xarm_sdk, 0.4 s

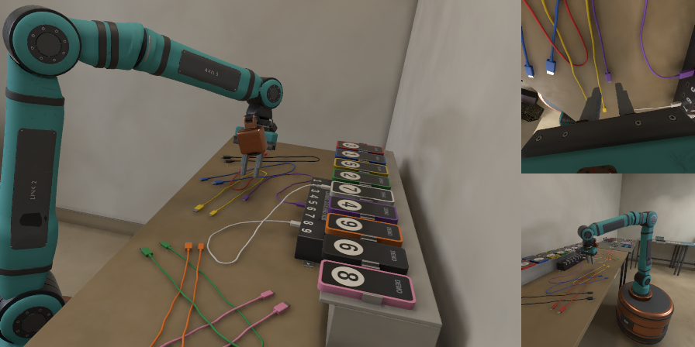R 562 278 75, -9 -25 -96, 94 -35 0, 26. Camera 494 -807 513, 8 92 -37, 99 -5 10
arm.set_servo_cartesian([562.4, 277.9, 75.3, 179.8, 15.2, 69.2])
arm.set_gripper_position(204)

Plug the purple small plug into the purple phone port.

arm.set_servo_cartesian([562.4, 276.7, 67.6, 179.9, 15.0, 67.6])
